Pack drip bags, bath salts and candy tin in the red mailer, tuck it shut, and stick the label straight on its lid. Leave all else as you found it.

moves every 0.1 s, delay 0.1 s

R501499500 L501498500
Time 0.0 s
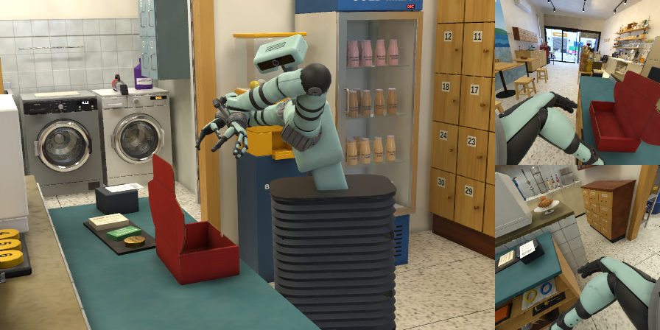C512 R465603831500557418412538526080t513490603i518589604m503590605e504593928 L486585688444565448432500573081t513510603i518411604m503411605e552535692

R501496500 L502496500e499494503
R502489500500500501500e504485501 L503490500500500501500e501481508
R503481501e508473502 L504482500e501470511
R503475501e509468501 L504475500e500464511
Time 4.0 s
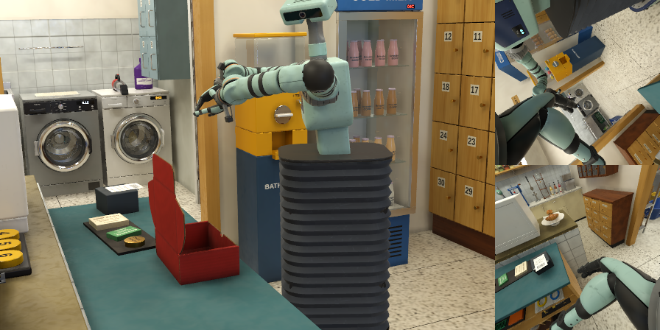C512 R465571831500557418412539526080t513490603i518589604m503590605e516550927 L462561751410535528474511404081t513510603i518411604m503410605e553537674

L468488461556460476500
L475505455553462472500e512558501
L483522455550465468500e512555505
L492535461547470466500e512552509
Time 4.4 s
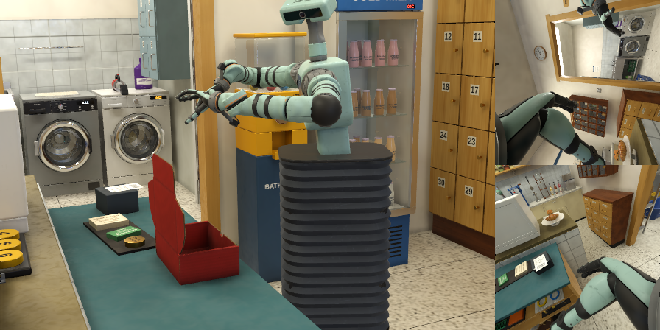C512 R465571830500557418412539526080t513490603i518589604m503590605e516550927 L451564732418556513542574447081t513510603i518411604m503410605e558560674

L501544471543475466500e512549512
L509547482539479466500e511544514
L516546492535484467500e510539515
L519541501531489470500e509533515
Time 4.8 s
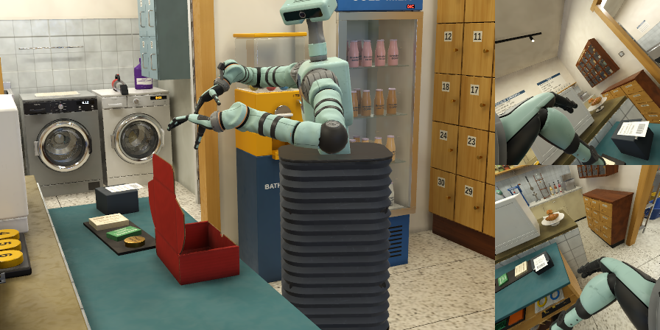C512 R465571830500557418412539526080t513490603i518589604m503590605e516550927 L454585723447577534584553510081t513510603i518411604m503410605e563579680

L520535507527493473500e507528515
L520528510522495476500e506523513
L519522511518497481500e505517511
L516515511514499485500e504513509
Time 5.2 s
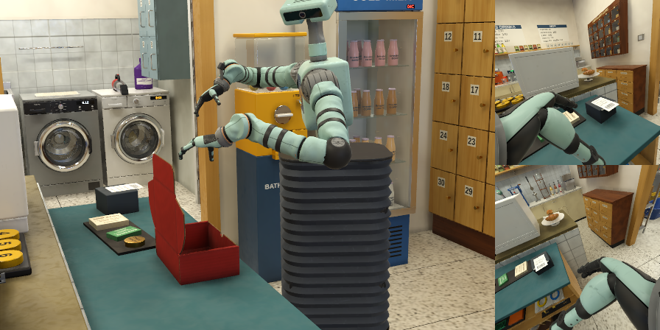C512 R465571831500557418412539526080t513490603i518589604m503590605e515550927 L463599728470575559594514530081t513510603i518411604m503410605e567589686

L512509508510500489500e502509507
L508504505506500494500e501505504
L504501503503500497500e500502501
hold
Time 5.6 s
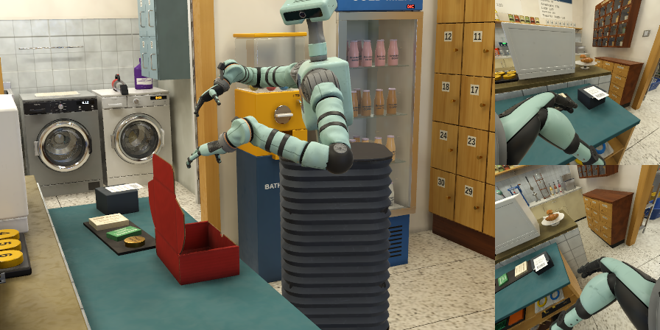C512 R465571831500557418412539526080t513490603i518589604m503590605e515550927 L467602731478570567595500531081t513510603i518411604m503410605e568592689

hold
hold
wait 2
L502497501
hold
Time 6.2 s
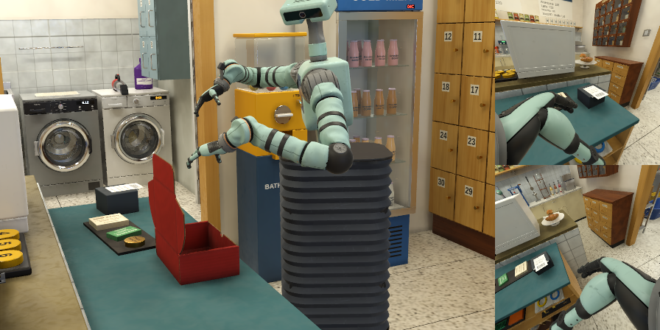C512 R465571831500557418412539526080t513490603i518589604m503590605e516550927 L467601731478571567595500531081t513510603i518411604m503410605e568592688

hold
L501498500
R502499500499500500500
R504498498497500498500
R507497494492501494500
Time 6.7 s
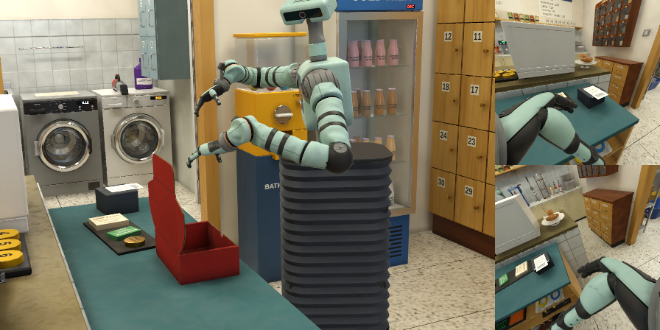C512 R465571830501555417412540526080t513490603i518589604m503590605e516551927 L467601731478571567595500531081t513510603i518411604m503410605e568592688

R509496491487501490500e501506500
R512494489483501486500e503507501
R515490487478503482500e504511501
R516485485473504478500e505514501
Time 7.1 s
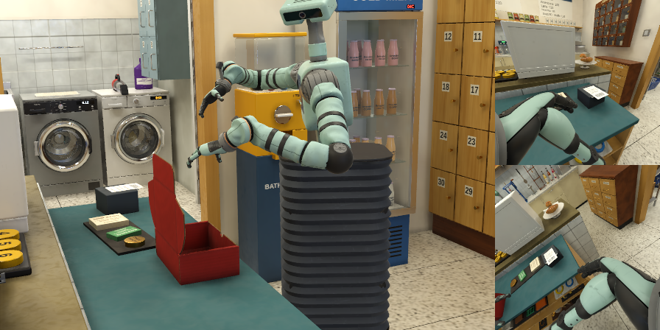C512 R471568825508532406424563515080t513490603i518589604m503590605e517554928 L467601731478571567595500531081t513510603i518411604m503410605e568592688

R516480486469504473500e507518502
R513474489465506469500e509519502
R509469494461507464500e511521502
R504464501458508460500e513523502
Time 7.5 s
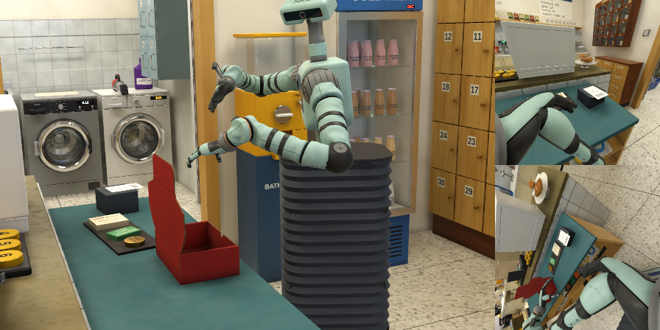C512 R476555820501479402463591480080t513490603i518589604m503590605e520562929 L467601731478571567595500531081t513510603i518411604m503410605e568592688

R496462511455509456500e515525502
R488463521453510452500e517526501
R479467532451510448500e519527500
R472475543449510446500e522527500
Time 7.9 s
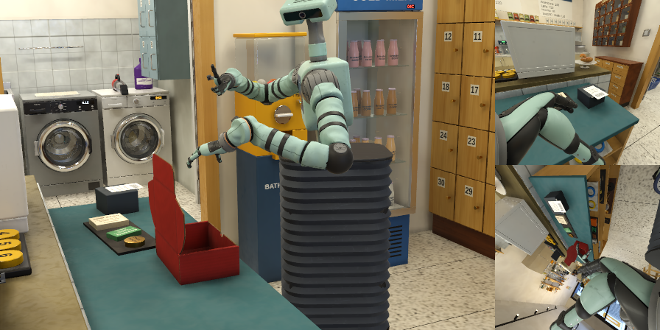C512 R468539829453438437518563425080t513490603i518589604m503590605e528571930 L467601731478571567595500531081t513510603i518411604m503410605e568592688

R468488552447510445500e524528499
R467503559446510445500
R469518563445510445500
R474531563445510447500e528524497
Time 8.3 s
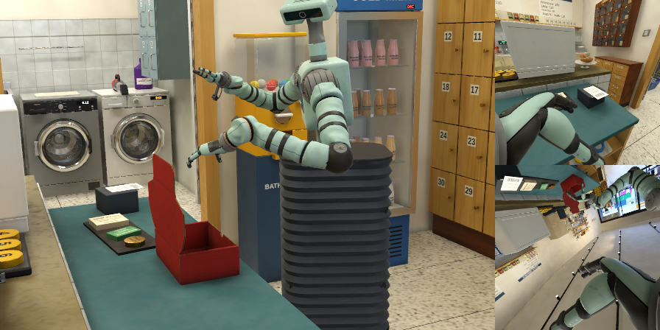C512 R452541855404475487521470407080t513490603i518589604m503590605e539581931 L467601731478571567595500531081t513510603i518411604m503410605e568592688

R482543560446510449500e529523496
R491552555447510450500e530520496
R501556548449511453500e530517496
R510557540452511456500e529514496
